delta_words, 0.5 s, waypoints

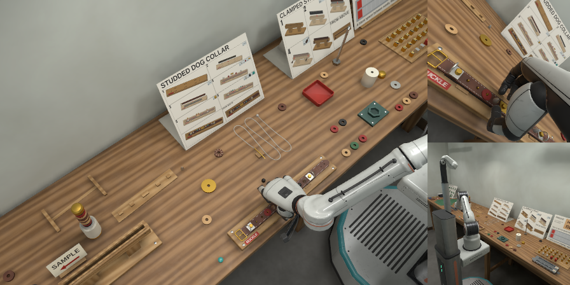R 215 1330 573, 6 99 15, -65 -7 76, 16, tips 25 39 155, 24 92 157, 9 62 104, -14 59 90, -31 57 79. Base. Camera 1361, 0 85 53, 100 0 0

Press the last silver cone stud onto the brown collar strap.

R left 18 up 49 away 32 ccw 1 tipleft 1 close 6t500505500i500498500m500500502r500499503l501500504 B500500500
